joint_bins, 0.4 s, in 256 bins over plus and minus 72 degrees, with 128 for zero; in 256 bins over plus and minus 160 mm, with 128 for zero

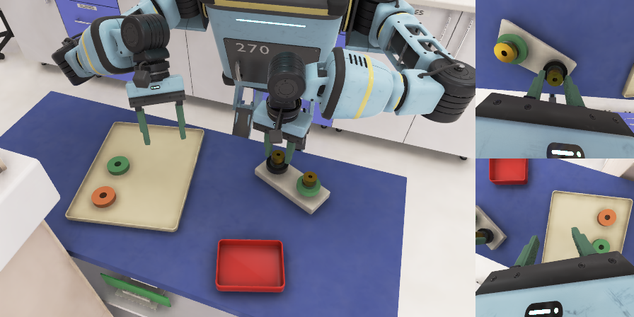R joints 95 42 -49 123 -111 101 42, 500 -168 141, 43 20 -88, 43 -90 0, 64. L joints 117 26 -84 109 -88 96 68, 441 72 76, 1 0 -100, -26 -97 -1, 37. Torso joints 411. Base. Camera 1022 109 697, -65 -15 -74, -21 98 -1

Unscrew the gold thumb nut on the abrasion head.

128 128 128 128 128 128 128 149 126 128 130 128 127 129 46 86 128 128 128 128
